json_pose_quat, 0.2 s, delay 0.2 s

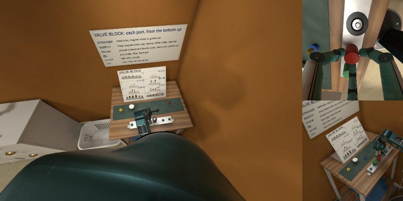R 366 163 90, -1 -1 -100, -99 -11 2, 34, tips 0 -27 153, 21 12 153, -21 12 153. Base. Head 20 57. Camera 95 23 844, 51 18 -84, 34 -94 0
{"arm": {"position": [0.366, 0.163, 0.090], "rotation": [0.010, 0.745, -0.667, -0.001], "gripper": 0.034, "thumb": [0.000, -0.027, 0.153], "index": [0.021, 0.012, 0.153], "middle": [-0.021, 0.012, 0.153]}, "base": [0.000, 0.000, 0.000], "head": [0.343, 0.995]}

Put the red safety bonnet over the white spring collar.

{"arm": {"position": [0.367, 0.163, 0.090], "rotation": [0.004, 0.723, -0.690, 0.000], "gripper": 0.014, "thumb": [0.000, -0.009, 0.145], "index": [0.001, 0.000, 0.141], "middle": [0.000, 0.000, 0.141]}}
